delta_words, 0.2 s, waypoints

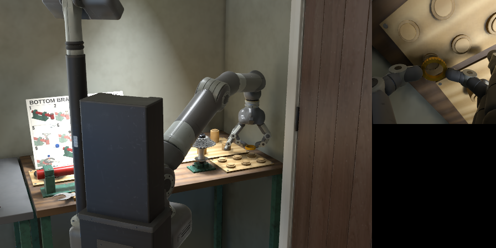R 275 634 1945, -1 100 0, -98 -1 20, 37, tips 0 -31 158, 30 100 175, 0 29 160, -30 100 174. Base. Camera 683, 0 26 96, 100 1 0

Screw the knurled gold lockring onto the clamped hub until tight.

R left 22 up 28 near 13 tipaway 0 close 15t500508497i500499500m500488495r500499500 B500500500
